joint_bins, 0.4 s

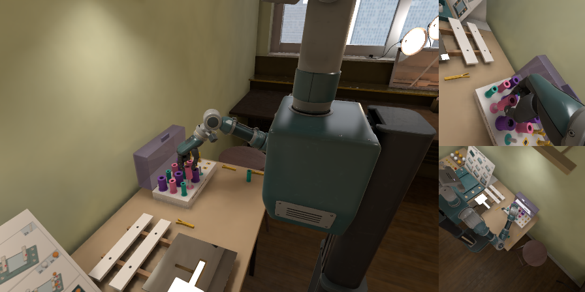R joints 5 42 0 120 56 -79 -11, 460 -231 143, 1 1 -100, 83 55 1, 11, tips 15 30 124, 15 67 125, 7 45 62, -10 42 56, -22 42 51. Torso joints 756. Base. Camera 66 455 687, 31 -81 -49, -94 -35 -1

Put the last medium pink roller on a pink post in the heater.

118 121 131 123 125 138 118 0 128 128 128 128 128 128 128 128 128 128 128 128 128 128 128 128 128 128 128
